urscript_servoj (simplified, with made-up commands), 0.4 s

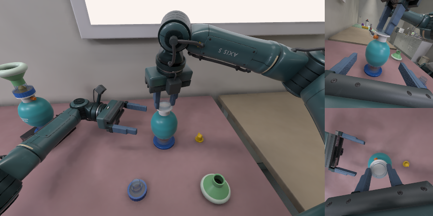R joints 97 40 -78 107 -92 98 -117, 470 -146 173, 24 1 -97, 6 -100 0, 40. L joints 64 7 -59 42 139 -88 89, 507 -66 99, -45 -89 -7, -89 45 2, 110. Torso joints 309. Base. Camera 112 -26 432, 77 -24 -59, -30 -95 0
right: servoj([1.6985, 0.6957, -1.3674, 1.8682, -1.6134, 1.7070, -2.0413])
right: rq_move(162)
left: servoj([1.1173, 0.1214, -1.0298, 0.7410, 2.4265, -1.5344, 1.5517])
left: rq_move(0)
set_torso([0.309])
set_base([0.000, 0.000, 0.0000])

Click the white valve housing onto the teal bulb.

right: servoj([1.6797, 0.6993, -1.3760, 1.8726, -1.6210, 1.6929, -2.0405])
right: rq_move(185)
left: servoj([1.1198, 0.1168, -1.0299, 0.7305, 2.4268, -1.5384, 1.5497])
set_base([0.000, 0.000, -0.0001])
